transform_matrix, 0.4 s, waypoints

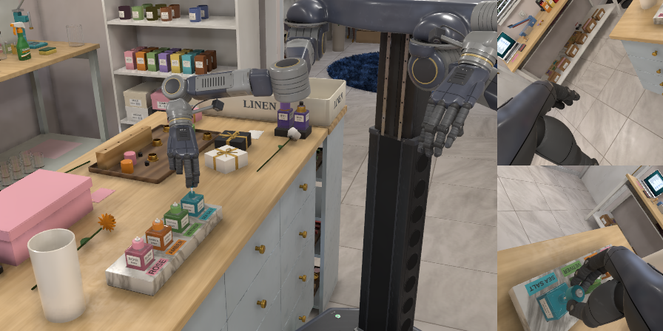R 537 -178 131, 3 -1 -100, 50 86 1, 17, tips 15 30 125, 24 62 125, 6 62 126, -10 43 56, -22 41 51. L 356 401 349, 0 0 -100, -100 0 0, 96, tips 15 12 123, 21 -106 124, 4 -106 125, -13 -107 122, -28 -104 102. Base. Camera 1259 902 737, -59 -70 -40, -75 66 -3
right matrix: -0.864 0.503 0.034 0.537 0.503 0.864 -0.006 -0.178 -0.032 0.012 -0.999 0.131; gripper: 0.017; thumb: 0.015 0.030 0.125; index: 0.024 0.062 0.125; middle: 0.006 0.062 0.126; ring: -0.010 0.043 0.056; little: -0.022 0.041 0.051
left matrix: 0.000 -1.000 -0.002 0.356 -1.000 0.000 -0.002 0.401 0.002 0.002 -1.000 0.349; gripper: 0.096; thumb: 0.015 0.012 0.123; index: 0.021 -0.106 0.124; middle: 0.004 -0.106 0.125; ring: -0.013 -0.107 0.122; little: -0.028 -0.104 0.102
base: 0.000 0.000 0.000

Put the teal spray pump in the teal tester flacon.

right matrix: -0.864 0.503 0.028 0.537 0.503 0.864 -0.001 -0.178 -0.025 0.014 -1.000 0.116; gripper: 0.002; thumb: 0.017 0.049 0.119; index: 0.022 0.054 0.122; middle: 0.006 0.052 0.122; little: -0.021 0.041 0.051
left matrix: -0.001 -1.000 -0.001 0.356 -1.000 0.001 -0.001 0.401 0.001 0.001 -1.000 0.350
